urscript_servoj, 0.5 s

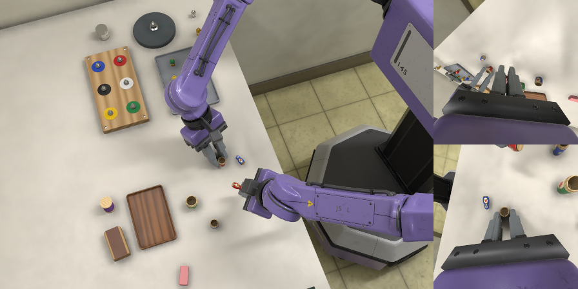R joints 112 26 44 75 -8 -70 109, 570 -119 19, -14 43 -89, 95 30 0, 20. L joints 123 18 42 92 -18 -37 -5, 554 3 58, 13 -50 -86, 73 63 -27, 9. Torso joints 628. Camera 774 353 1155, -17 -40 -90, -90 44 -2
servoj([1.9489, 0.4496, 0.7614, 1.3025, -0.1472, -1.2141, 1.9075]) # right
rq_move(201) # right
servoj([2.1448, 0.3061, 0.7326, 1.5973, -0.3213, -0.6525, -0.0803]) # left
rq_move(229) # left
set_torso([0.628])

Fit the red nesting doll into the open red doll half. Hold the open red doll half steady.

rq_move(212) # right
servoj([2.0895, 0.4017, 0.7383, 1.6919, 0.0213, -0.3642, 0.3372]) # left
rq_move(236) # left
